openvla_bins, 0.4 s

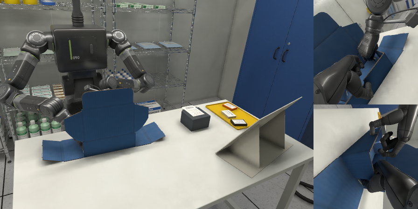R -318 189 1005, 18 98 -6, 90 -14 41, 0, tips 13 42 123, 16 55 125, 4 52 125, -12 49 121, -27 49 108. L -277 106 1091, -7 98 20, 2 -20 98, 30, tips 16 -16 107, 16 -78 108, 6 -44 74, -10 -40 66, -22 -39 59. Base. Camera 658, 6 -89 -45

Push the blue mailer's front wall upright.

127 127 129 100 132 115 0 128 128 128 128 128 128 128 128 128 128 128 128 128 128 128 132 111 139 128 128 128 78 128 128 128 128 128 128 128 128 128 128 128 128 128 128 128 128 128 128
